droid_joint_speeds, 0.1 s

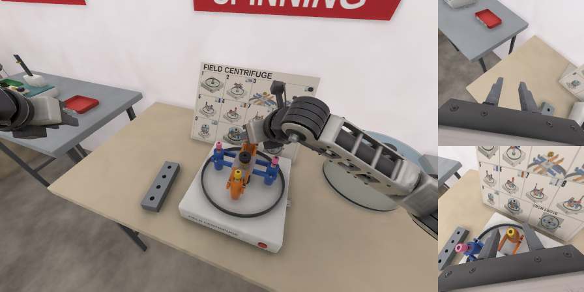R joints 48 37 -51 120 -147 82 44, 505 -106 174, 68 22 -70, 31 -95 0, 48. L joints 111 82 -109 123 -125 65 61, 482 372 237, 69 14 -71, 21 -98 0, 34. Torso joints 394. Base. Head -1 44. Camera 123 -2 492, 72 -2 -69, -2 -100 0

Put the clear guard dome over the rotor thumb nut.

[0.06, -0.01, 0.03, 0.01, 0.06, 0.06, 0.00, 0.57, 0.00, -0.01, 0.00, 0.00, 0.00, 0.00, 0.00, 0.69, 0.001, 0.000, 0.000, 0.00, 0.00, 0.00]
